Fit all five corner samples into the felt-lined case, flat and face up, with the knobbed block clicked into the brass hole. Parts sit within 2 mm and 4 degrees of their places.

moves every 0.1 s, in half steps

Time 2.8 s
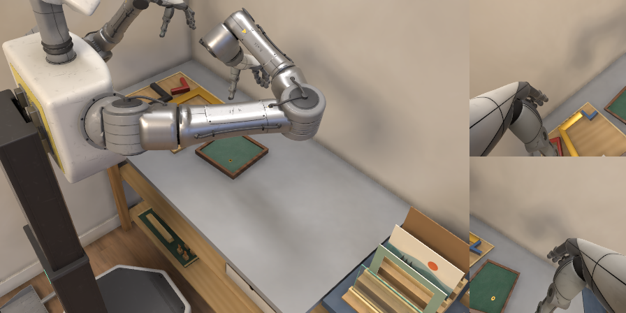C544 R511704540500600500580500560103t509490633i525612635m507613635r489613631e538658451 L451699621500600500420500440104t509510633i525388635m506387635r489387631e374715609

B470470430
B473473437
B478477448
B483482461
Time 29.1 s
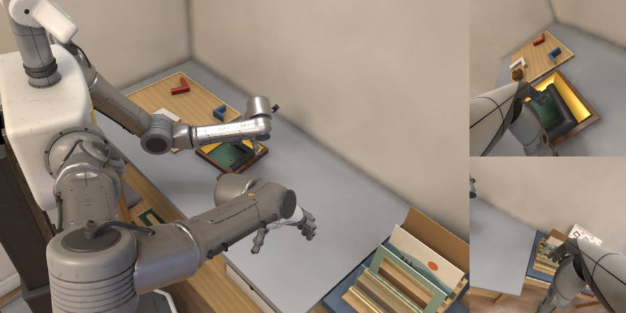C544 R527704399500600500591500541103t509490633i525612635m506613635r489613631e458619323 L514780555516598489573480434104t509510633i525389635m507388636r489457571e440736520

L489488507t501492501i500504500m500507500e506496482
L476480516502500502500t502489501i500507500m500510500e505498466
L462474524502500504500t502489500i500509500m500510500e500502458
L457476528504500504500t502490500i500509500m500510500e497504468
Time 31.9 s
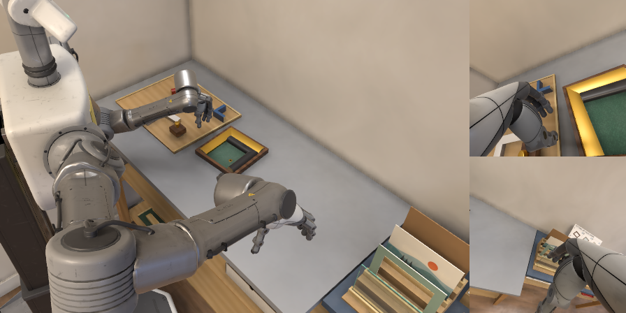C544 R527704399500600500591500541103t509490633i525612635m506613635r489613631e458619323 L471773583493599486455485412036t514475634i525424635m507423635r489457572e385751548

L438496542500566500500
L440494545500566498500
L440496543498564498500
L438496542498564498500
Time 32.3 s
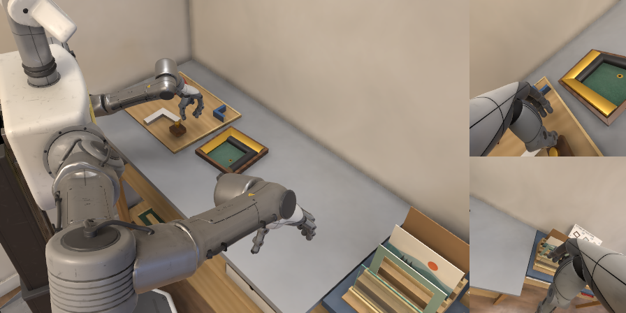C544 R527704399500600500591500541103t509490633i525612635m506613635r489613631e458619323 L461772590488599491423485438036t514475634i525424635m507423635r489457572e364744561

L438498544498564498500
L438498544498564498500
L440498543498564498500
L440500543498564498500
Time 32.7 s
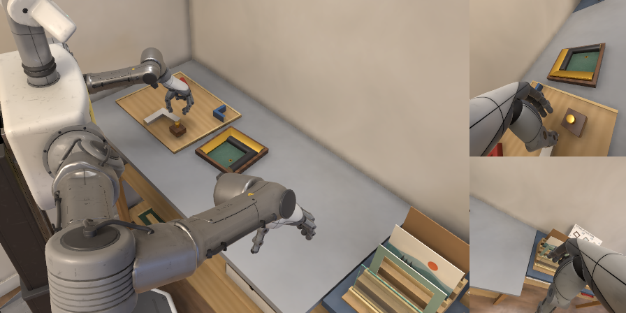C544 R527704399500600500591500541103t509490633i525612635m506613635r489613631e458619323 L446772600485599498402485487036t514475634i525424635m507423635r489457572e347730573

L438502544498564498500
L436504544498564498500
L438504544498564498500
L440510543498564498500e489448533
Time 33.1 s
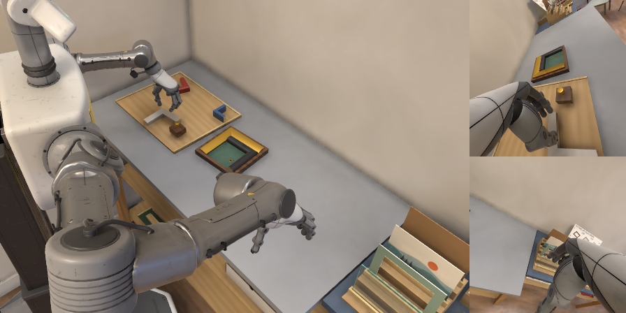C544 R527704399500600500591500541103t509490633i525612635m506613635r489613631e458619323 L435774607486599504405486528036t514475634i525424635m507423635r489457572e338714583

L444514539500560498500
L448522535500552500500
L461530526500538502500
L476534516498524500500
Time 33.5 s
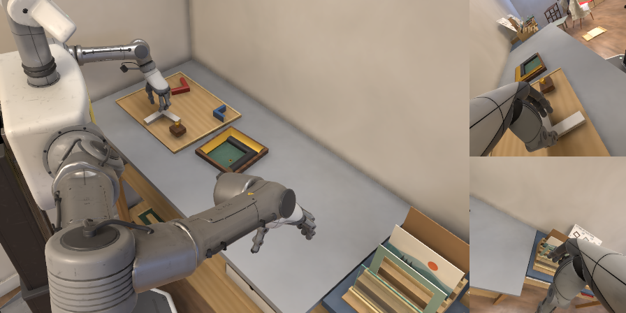C544 R527704399500600500591500541103t509490633i525612635m506613635r489613631e458619323 L425779615490599509423486562036t514475634i525424635m507423635r489457572e338709586

L489526507498512500500
L494514501
L498504500
hold
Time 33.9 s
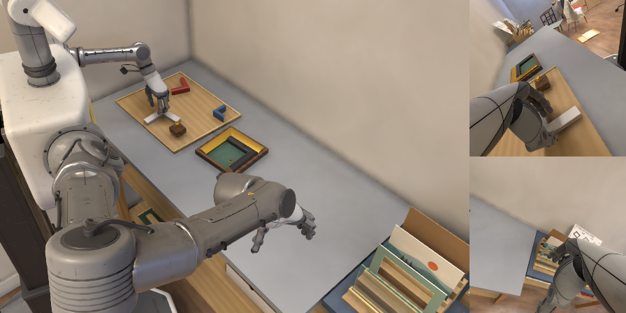C544 R527704399500600500591500541103t509490633i525612635m506613635r489613631e458619323 L424782615490599508425487565036t514475634i525424635m507423635r489457572e340710586

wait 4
L498498498
hold
hold
hold
L500512498502500500500
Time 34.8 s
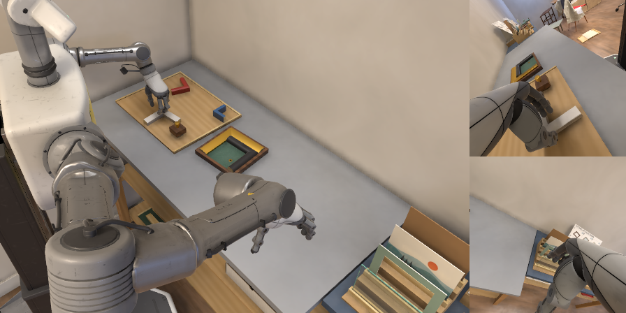C544 R527704399500600500591500541103t509490633i525612635m506613635r489613631e458619323 L424782615490599508425487565036t514475634i525424635m507423635r489457572e340710586

L500526496
L500532496
L498528498
L498520498
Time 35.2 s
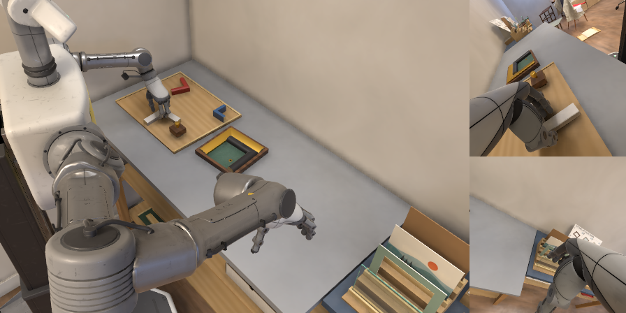C544 R527704399500600500591500541103t509490633i525612635m506613635r489613631e458619323 L424789615490599509425486565036t514475634i525424635m507423635r489457572e341713585

L498510500
L498504500
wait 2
L498498498
Li500501500m500501500
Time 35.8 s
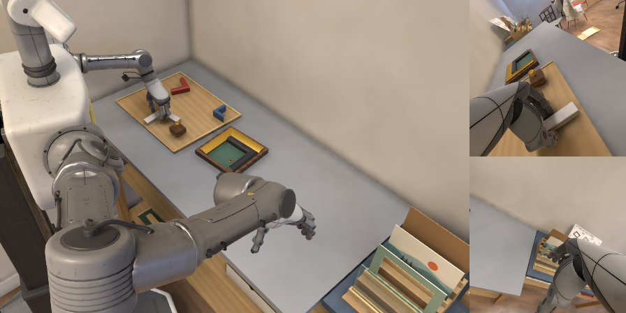C544 R527704399500600500591500541103t509490633i525612635m506613635r489613631e458619323 L424790615490599509425486565036t514475634i525424635m507423635r489457572e342714585

Lt501496500i500505500m500504500
hold
Li500505500m500504500
Lt500497501i500505500m500504501
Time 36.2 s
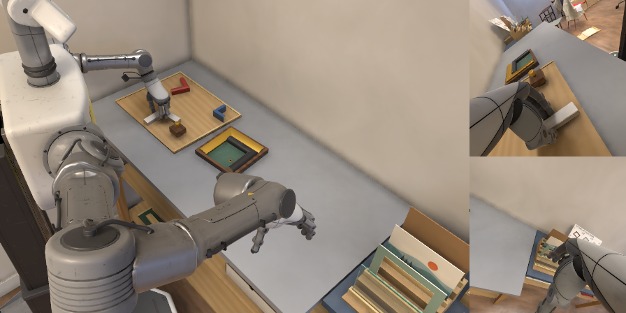C544 R527704399500600500591500541103t509490633i525612635m506613635r489613631e458619323 L424790615490599509425486565028t515472634i525429635m507427635r489457572e342714585

Li500505500m500504501
Lt501497500i500505500m500505500
Lt500500499i501500500m500506500
Lm500506500
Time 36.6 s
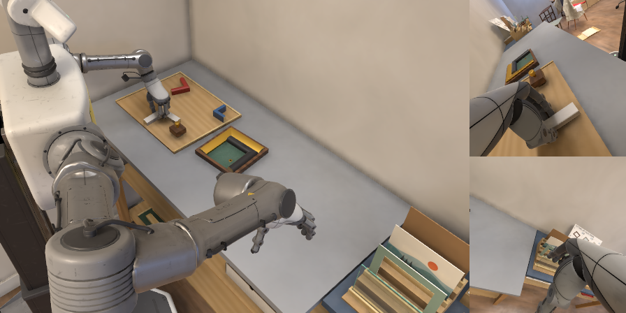C544 R527704399500600500591500541103t509490633i525612635m506613635r489613631e458619323 L424790615490599509425486565023t515471634i526433636m507433636r489457572e342714585

Lt501494499i500503499m500501499
Lt502484497i499508498m500504497r500500497
Lt502477494i498511497m500507496
L498496500t502477493i498511496m499510495r500500497
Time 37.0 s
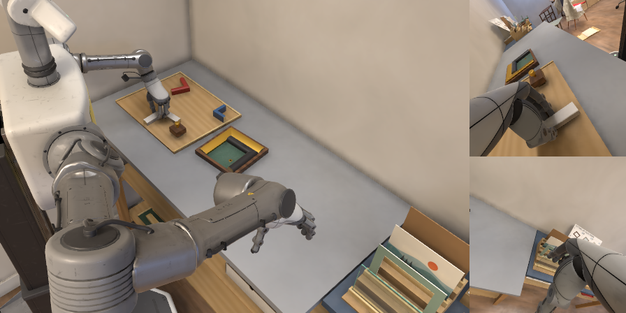C544 R527704399500600500591500541103t509490633i525612635m506613635r489613631e458619323 L424790615490599509425486565020t515469634i526434636m507433635r489457569e342714585

L498488498t502478493i498512496r500500497
L498476498t502478493r500500497
L500456498t502479493m500510496r500500497
L504440496t502479493r500499497
